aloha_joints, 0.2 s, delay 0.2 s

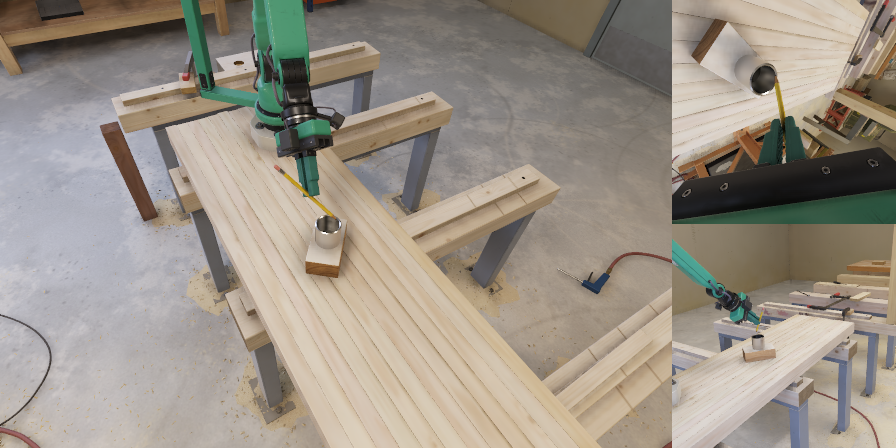R joints -29 -1 139 -5 -125, 377 207 804, 64 35 -68, 22 77 60, 6. Camera 907 377 1333, -65 -14 -75, -26 97 4
[-0.502, -0.024, 2.431, -0.085, -2.173, 0.05]

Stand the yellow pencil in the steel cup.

[-0.497, -0.007, 2.437, -0.109, -2.200, 0.00]
